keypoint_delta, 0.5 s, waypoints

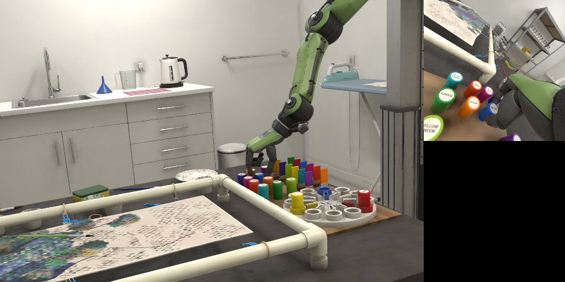R 109 394 1354, -11 99 8, -99 -11 -7, 14, tips 15 25 124, 15 66 126, 6 43 74, -10 40 66. Base. Camera 450, -2 21 98, 100 7 0

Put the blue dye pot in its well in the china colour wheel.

R522459488466497505495496508t501514497i502487497m500500495r500500495 B500500500
